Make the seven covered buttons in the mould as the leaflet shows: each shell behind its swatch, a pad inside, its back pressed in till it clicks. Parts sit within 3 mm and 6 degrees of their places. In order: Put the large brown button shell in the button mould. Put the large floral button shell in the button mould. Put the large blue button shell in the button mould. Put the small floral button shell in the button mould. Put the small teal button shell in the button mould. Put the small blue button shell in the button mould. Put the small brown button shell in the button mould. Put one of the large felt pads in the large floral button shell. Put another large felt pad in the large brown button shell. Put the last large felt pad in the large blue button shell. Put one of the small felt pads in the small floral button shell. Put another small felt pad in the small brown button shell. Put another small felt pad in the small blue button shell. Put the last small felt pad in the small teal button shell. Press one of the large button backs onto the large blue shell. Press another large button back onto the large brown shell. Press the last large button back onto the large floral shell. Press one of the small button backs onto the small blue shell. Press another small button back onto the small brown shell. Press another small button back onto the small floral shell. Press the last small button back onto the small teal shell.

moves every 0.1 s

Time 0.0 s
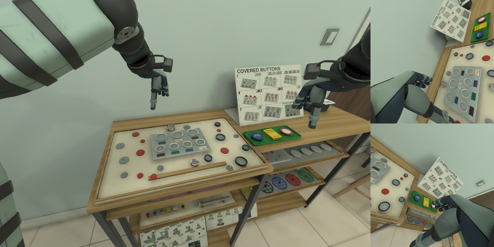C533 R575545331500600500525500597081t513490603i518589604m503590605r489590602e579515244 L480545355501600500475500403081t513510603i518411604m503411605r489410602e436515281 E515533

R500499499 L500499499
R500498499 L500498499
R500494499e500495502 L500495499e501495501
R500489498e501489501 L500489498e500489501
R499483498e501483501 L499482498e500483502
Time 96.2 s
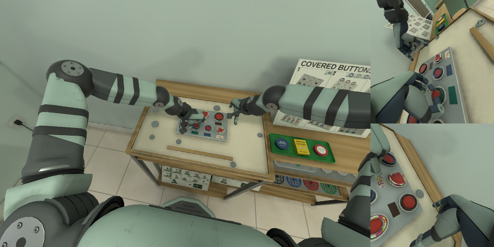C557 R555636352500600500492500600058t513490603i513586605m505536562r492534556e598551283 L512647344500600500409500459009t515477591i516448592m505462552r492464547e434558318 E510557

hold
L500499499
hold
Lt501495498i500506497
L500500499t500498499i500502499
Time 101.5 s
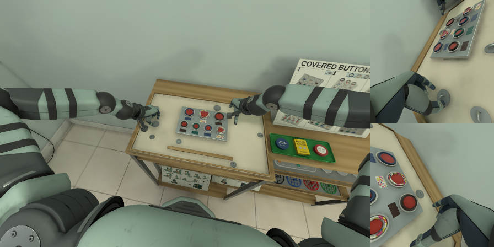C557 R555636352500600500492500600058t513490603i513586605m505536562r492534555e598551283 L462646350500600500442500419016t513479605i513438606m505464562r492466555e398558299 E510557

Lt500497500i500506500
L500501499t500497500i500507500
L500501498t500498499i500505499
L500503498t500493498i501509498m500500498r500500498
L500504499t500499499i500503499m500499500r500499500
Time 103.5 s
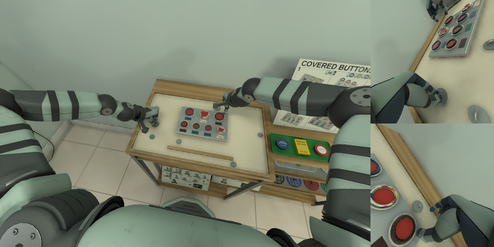C557 R547639365500600500505500600026t513512605i513566605m505536562r492534556e585554293 L462649350500600500442500419000t512468605i514456606m505464563r492466555e398560299 E510557

R488507519500507500500t500509500i500488500 L500496498t501488495i502511496m500500497r500500497
R488508519500506500500t500508500i500489500 L501492499t501487495i502512495
R490508515501504500500t500509500i500495500 L507490501m500500497
R494507509501503500500t500503500i500496500 L516489504t502488496m500500497r500500498
R498504503t500504500 L528488508r500500498
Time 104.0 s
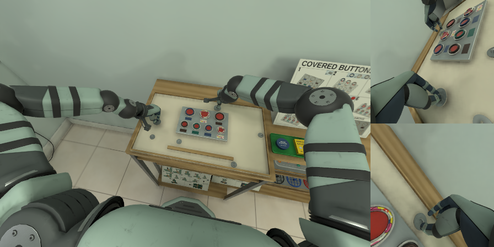C557 R542643373500600500514500599010t513522605i513555606m505536562r492534556e574560298 L466645351500600500442500419000t512467604i514456606m505463558r492466551e400557300 E510557

Rt500502499i500495499 L537488512m500500497r500500498
Rt501508498i501491498m500500498r500500498 L542489513
Rt500502500i499500500m500500501r500501500 L543489514m500500497r500500498
Ri500503501m500500501r500500501 L542491514e538497520
Rr500500501 L542493514e539500518
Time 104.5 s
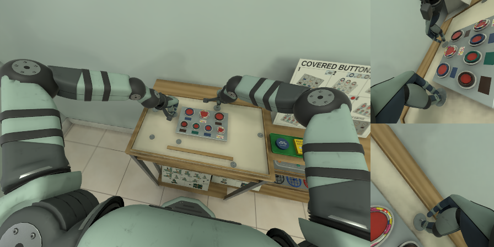C557 R542644373500600500514500599006t513526604i513552605m505536562r492534556e572561298 L487640359500600500442500419000t512467604i514456606m506463554r492466549e418553311 E510557

Ri500502500 L542495513m500499498r500499499e540501516
L541497513e541503514
L532502510e532506510
L521505506r500499499e523508507
L510504503
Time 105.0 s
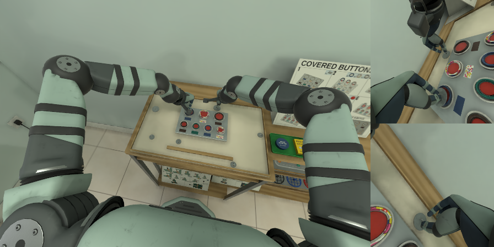C557 R542644373500600500514500599006t513526605i513553605m505536563r492534556e572561298 L504640365500600500442500419000t512467604i514456606m506462553r492465548e435555317 E510557

hold
hold
hold
hold
hold
R501504499 L501502499
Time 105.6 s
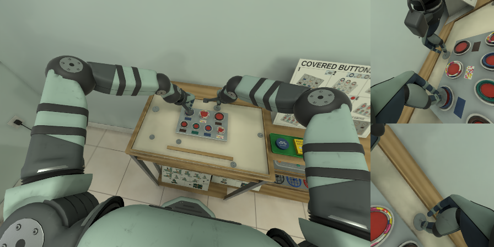C557 R542644373500600500514500599007t513526605i513553605m505536563r492534556e572560298 L504641365500600500442500419000t512467604i514456606m506462553r492464547e436555317 E510557

R502509499 L502504499
R501510499 L502506498
R501507499 L501507499
L501508499
L500508498
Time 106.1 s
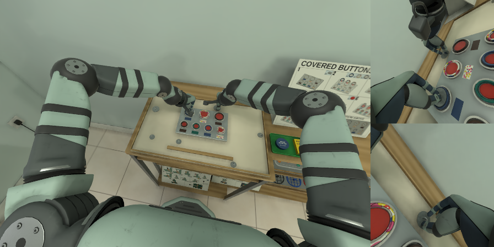C557 R542647374500600500514500599007t513526605i513553605m505536563r492534556e572563299 L505643366501600501442501418000t512467605i514456605m506462553r492464547e437557319 E510557

L500509498
R500501500
L500505499
L500502499t504488496i502511496r499499500
R501500500 L500501499
